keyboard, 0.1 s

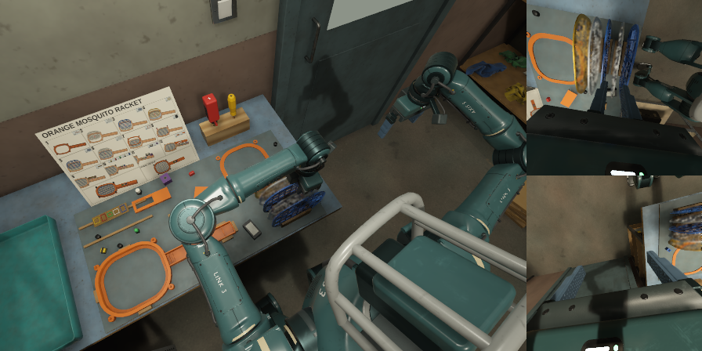R 418 664 511, 0 100 0, -87 0 -48, 110. L 124 743 350, -2 100 2, 42 3 -91, 24. Base. Camera 989, 3 89 46, 100 -3 0

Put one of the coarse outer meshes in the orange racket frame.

L> d4 f1 w1 q1
